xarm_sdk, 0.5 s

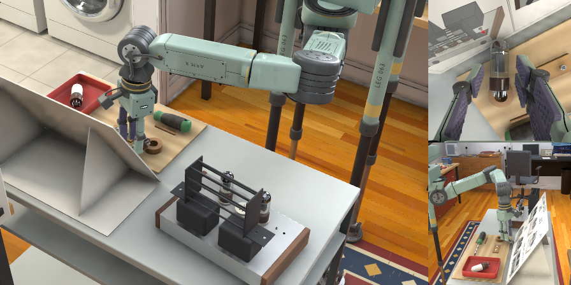R 675 -284 57, 8 -4 -100, -54 -84 0, 43. Base. Camera 1631 356 1037, -69 -32 -65, -45 89 4
arm.set_servo_cartesian([674.7, -284.3, 56.9, -179.8, -5.0, -32.7])
arm.set_gripper_position(303)
base.move(0.0, 0.0, 0.0)

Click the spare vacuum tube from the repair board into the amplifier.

arm.set_servo_cartesian([674.4, -284.2, 37.4, -179.8, -5.1, -32.7])
base.move(0.0, 0.2, 0.0)
